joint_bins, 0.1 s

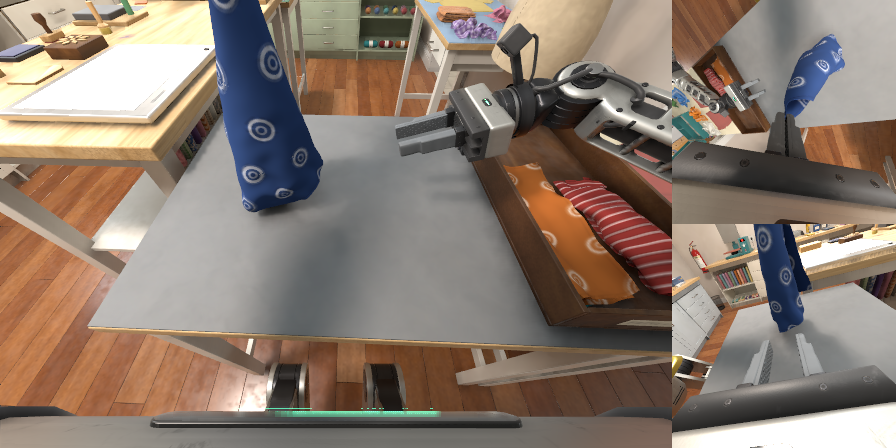R joints 67 61 -68 104 -37 52 -69, 436 -105 141, 2 95 -31, 100 -3 0, 34. L joints 148 19 -134 60 -14 94 170, 461 105 377, -1 -42 -91, 64 70 -33, 2. Torso joints 287. Base. Head 0 53. Camera 114 0 352, 61 0 -80, 0 -100 0

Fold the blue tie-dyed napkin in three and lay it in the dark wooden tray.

128 128 128 128 128 128 128 78 128 127 128 125 128 130 128 0 128 128 128 128 128 128
